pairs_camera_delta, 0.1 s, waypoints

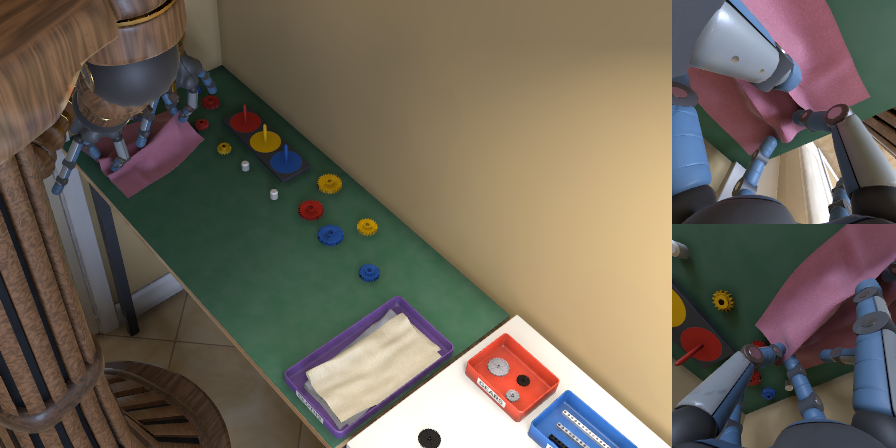R -371 -261 2145, -3 66 75, -80 -47 38, 0, tips 0 -10 181, 126 0 173, 0 10 182, -116 0 177. L -535 -152 2102, -6 63 77, 80 50 -34, 41, tips 0 30 179, 146 0 157, 0 -30 179, -143 0 160. Base. Camera 2297, 3 -66 -75

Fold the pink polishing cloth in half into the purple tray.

R: position x=-1 y=+0 z=+1 rotation rx=+0.1 ry=+0.2 rz=+0.5 thumb thumb_x=+0 thumb_y=+17 thumb_z=-10 index index_x=+1 index_y=+0 index_z=+0 middle middle_x=+0 middle_y=-24 middle_z=-16 ring ring_x=+0 ring_y=+0 ring_z=+0 | L: position x=-2 y=-2 z=+2 rotation rx=-0.6 ry=+0.2 rz=-0.2 grip=-12 thumb thumb_x=+0 thumb_y=-8 thumb_z=+0 index index_x=+0 index_y=+0 index_z=+0 middle middle_x=+0 middle_y=+6 middle_z=+0 ring ring_x=-3 ring_y=+0 ring_z=-3 | base forward=+0 left=+0 turn_left=+0.0
